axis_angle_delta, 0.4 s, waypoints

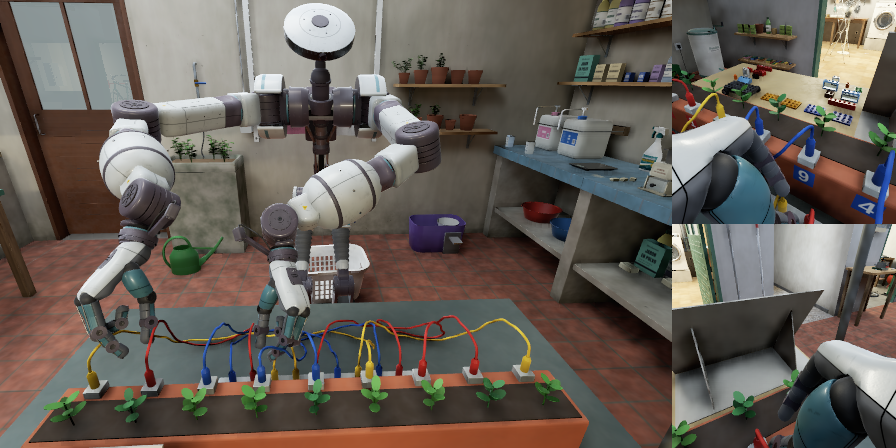R 978 -336 192, 33 34 -88, 71 -71 -1, 8, tips 21 38 153, 24 79 155, 9 54 93. L 918 -120 115, 31 -39 -87, -71 -71 6, 9, tips 22 -37 153, 24 -79 154, 8 -55 94. Base. Camera 1457 -14 602, -92 5 -39, 5 100 0

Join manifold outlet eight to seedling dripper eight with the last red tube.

right position: -13.4 -4.3 6.9; rotation: -0.49 0.22 0.84 12.0; gripper: 0.8; thumb: 0.0 0.0 0.0; index: 0.0 0.0 0.0; middle: 0.0 0.0 0.0
left position: -6.8 11.2 8.8; rotation: 0.53 0.18 -0.83 7.8; gripper: 0.9; thumb: 0.0 0.0 0.0; index: 0.0 0.0 0.0; middle: 0.0 0.0 0.0
base: 0.0 0.0 0.0
